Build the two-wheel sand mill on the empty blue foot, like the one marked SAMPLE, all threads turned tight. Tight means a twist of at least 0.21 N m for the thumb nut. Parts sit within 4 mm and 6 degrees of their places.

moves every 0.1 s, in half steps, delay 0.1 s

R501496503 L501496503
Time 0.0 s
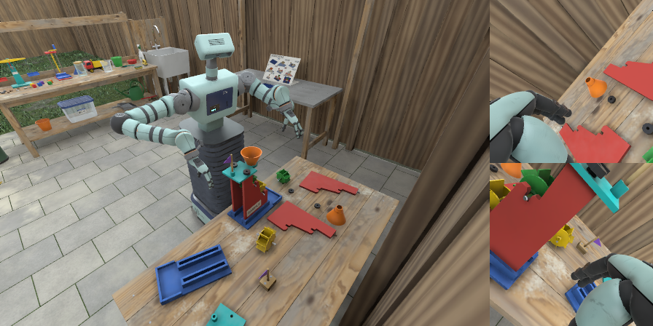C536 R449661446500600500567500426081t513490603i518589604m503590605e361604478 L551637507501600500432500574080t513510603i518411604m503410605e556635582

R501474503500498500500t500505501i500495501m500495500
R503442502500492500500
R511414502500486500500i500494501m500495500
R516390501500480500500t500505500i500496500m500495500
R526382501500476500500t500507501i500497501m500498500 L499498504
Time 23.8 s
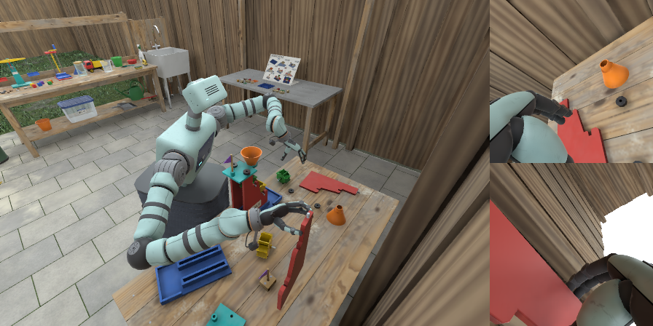C536 R532617349576480439559481579048t513505605i518565605m503568605e414650354 L551659477500600501404499527080t513510603i518411604m503410605e528615560

B487537457
L496494509498500499500 B484547446
B482553438
B480558433
B480560431
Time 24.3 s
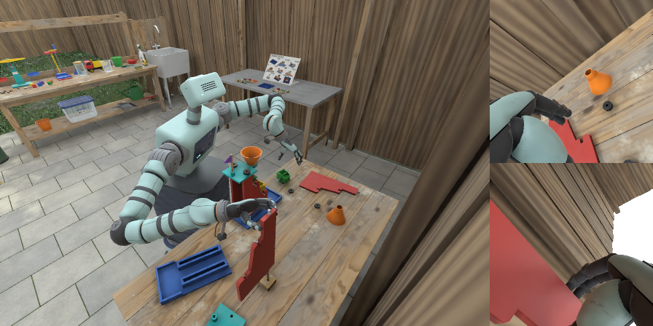C536 R498617356561480424574482564048t513505605i518565605m503568605e385650384 L545659477500600501412500547080t513510603i518411604m503410605e540615562

B481558432
B482554436
B483549443
B486541452
B489531463
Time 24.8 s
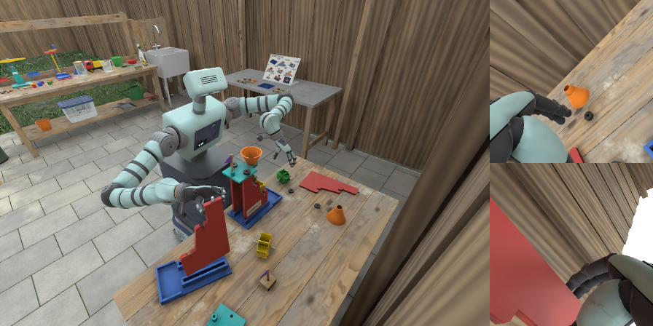C536 R465616370542480412587482546048t513505605i518565605m503568605e361650423 L538659477500600500425500566080t513510603i518411604m503410605e553615560

B493519477
B497508491
hold
hold
hold
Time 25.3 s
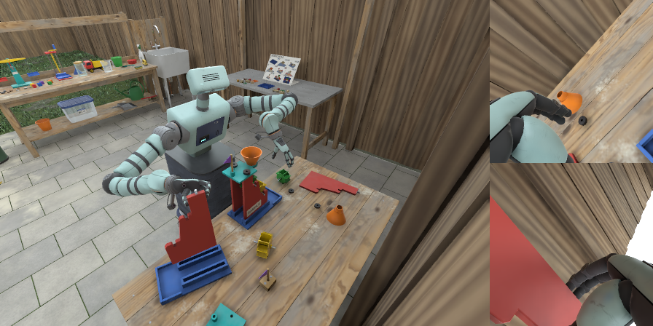C536 R460617372538480410589482542048t513505605i518565605m503568605e358650430 L537659476500600501428500569080t513510603i518411604m503410605e555615559

hold
hold
hold
Rt499530495i499477494m501496499
hold
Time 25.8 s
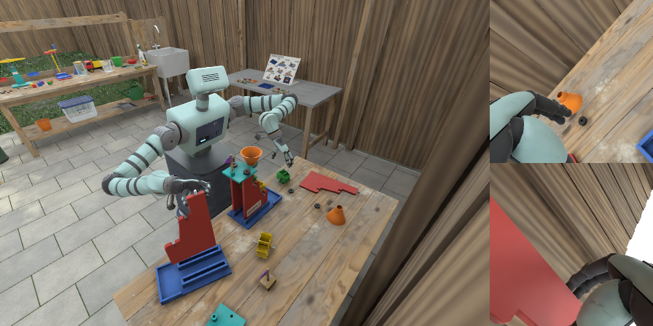C536 R460617373538480410589482542048t513505605i518565605m503568605e358650430 L537659476500600500428500569080t513510603i518411604m503410605e555615559

hold
R499500504
R498510506
R500524507
R501534506
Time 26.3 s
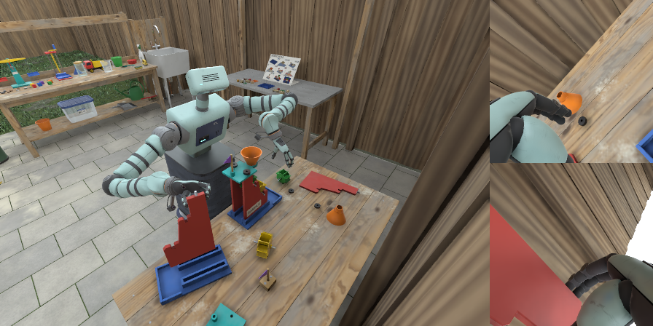C536 R459619373538480410589482542048t512506605i519565605m504568605e358653431 L537659476500600500428500569080t513510603i518411604m503410605e555615559

R499546504
R499554504
R501556506499498502500
R500552507
R498542506
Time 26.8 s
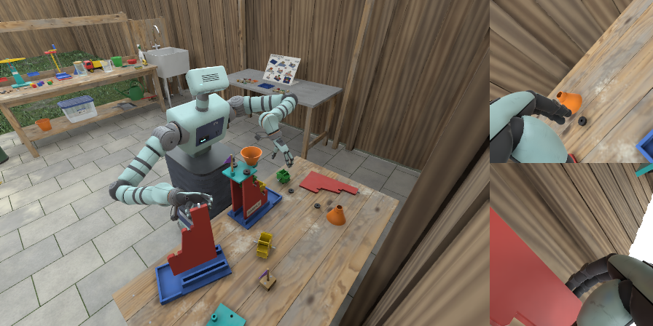C536 R460634373539480410589482543048t512506605i519565605m504568605e359665436 L537659476500600501428500569080t513510603i518411604m503410605e555615559

R499530504t501530495
R501516503
R501506503
R501500503
hold
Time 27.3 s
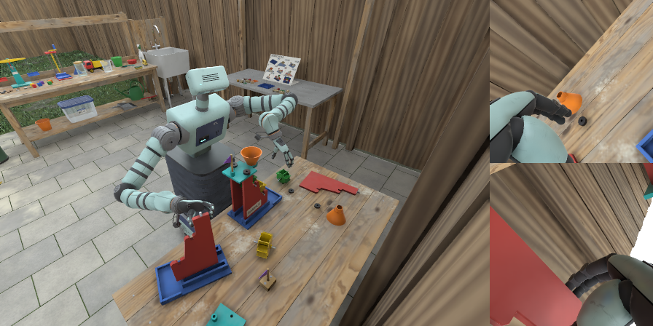C536 R460641373539480410589482543048t512506605i519565605m504568605e360669438 L537659476500600500428500569080t513510603i518411604m503410605e555615559

hold
R499490504
R499486504t502530495m499496499
R501482503498500499500
R501480503495500497500
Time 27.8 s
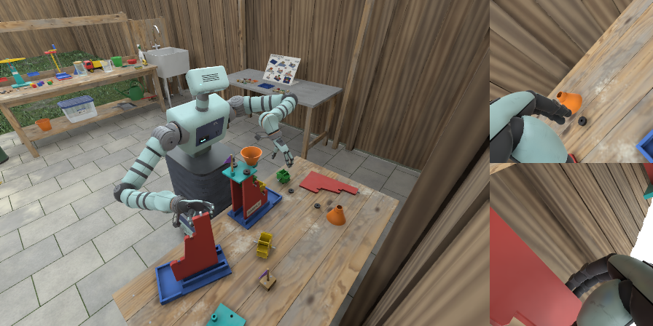C536 R460640373539480410589482543048t513506605i519565605m504568605e360669438 L537659476500600501428500569080t513510603i518411604m503410605e555615559

R503484502495502494500
R504486501494502491500
R504492501492502490500
R503496502492502490500
R505498503494502491500
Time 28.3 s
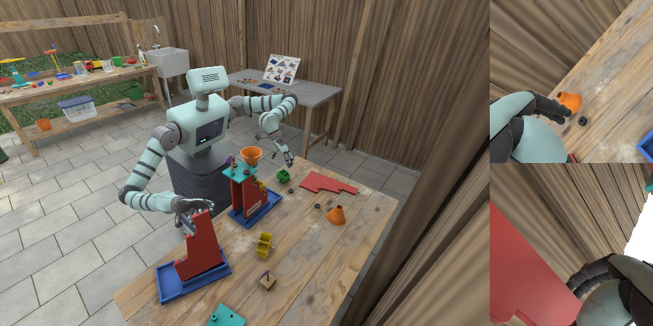C536 R461638373536472411588478542048t513505605i519565605m504568605e365676440 L537659476500600501428500569080t513510603i518411604m503410605e555615559

R505498503494500491500
R503498502495500494500
hold
hold
hold
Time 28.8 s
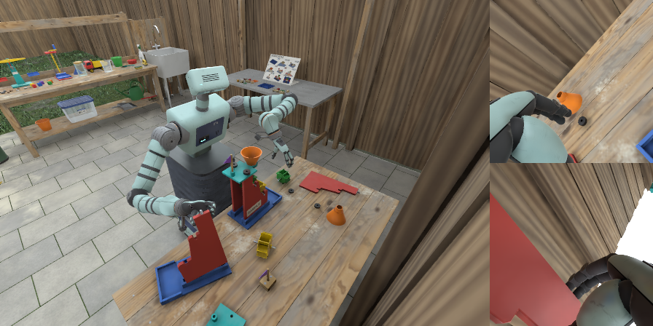C536 R461638373534467412587474543048t513505605i519565605m504568605e369680441 L537659476500600500428500569080t513510603i518411604m503410605e555615559

R497496505
R494498505
R494502505498502499500
R495504507
R499504509
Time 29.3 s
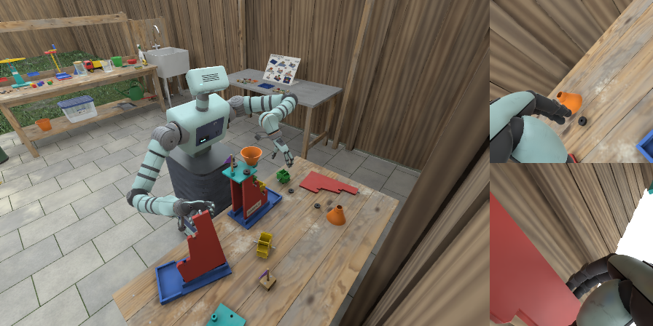C536 R460640374533467412587474542048t513506605i519565605m504568605e369682443 L537659476500600500428500569080t513510603i518411604m503410605e555615559

R500504510500500500500
R503504514
R504504515
R506502519
R507500525
